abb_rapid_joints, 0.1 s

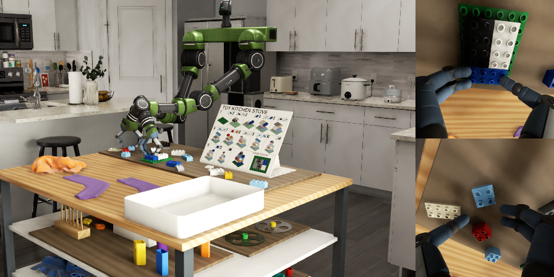R joints -16 28 84 144 93 58, 647 -129 906, 0 -1 -100, -64 77 0, 49, tips 0 -34 131, 12 32 131, -12 33 132. L joints -14 52 41 139 101 99, 726 134 907, 1 2 -100, 0 100 2, 44, tips 0 32 128, 12 -29 129, -12 -29 129. Torso joints 610. Base. Camera 2243 1942 1410, -72 -68 -18, -69 73 0
T_ROB_R: MoveAbsJ [-15.9,27.9,83.9,143.6,92.5,58.1], vmax, fine, tool0;
T_ROB_R: g_MoveTo 49.2;
T_ROB_R: Set_thumb [0.0,-34.0,130.8];
T_ROB_R: Set_index [11.5,32.1,131.5];
T_ROB_R: Set_middle [-11.5,32.5,131.9];
T_ROB_L: MoveAbsJ [-14.2,51.9,41.0,139.3,101.1,99.3], vmax, fine, tool0;
T_ROB_L: g_MoveTo 44.0;
T_ROB_L: Set_thumb [0.0,32.4,128.5];
T_ROB_L: Set_index [11.5,-28.7,129.3];
T_ROB_L: Set_middle [-11.5,-28.7,129.4];
Set_torso [609.5];
Set_base [0.0,0.0,0.0];

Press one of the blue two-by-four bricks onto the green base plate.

T_ROB_R: MoveAbsJ [-16.0,27.8,84.2,143.6,92.7,58.0], vmax, fine, tool0;
T_ROB_R: g_MoveTo 49.6;
T_ROB_R: Set_index [11.5,32.4,131.6];
T_ROB_R: Set_middle [-11.5,32.5,131.7];
T_ROB_L: MoveAbsJ [-14.1,51.8,41.9,139.3,101.9,98.7], vmax, fine, tool0;
T_ROB_L: g_MoveTo 46.9;
T_ROB_L: Set_thumb [0.0,34.4,131.5];
T_ROB_L: Set_index [11.5,-30.8,129.3];
T_ROB_L: Set_middle [-11.5,-30.7,129.4];
Set_base [0.0,-0.1,0.0];
